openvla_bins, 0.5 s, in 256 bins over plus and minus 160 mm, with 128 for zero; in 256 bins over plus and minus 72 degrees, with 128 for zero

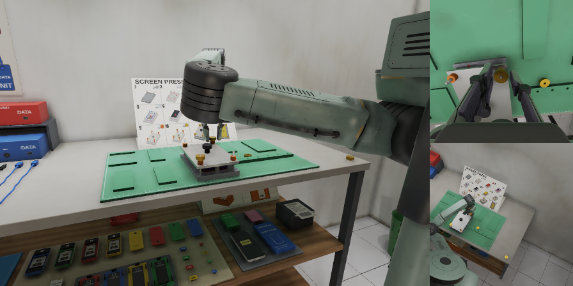R -7 -28 809, -1 96 28, 97 -5 23, 31. Base. Camera 284, 1 -96 -28

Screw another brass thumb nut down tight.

128 128 128 129 70 111 67 128 128 128
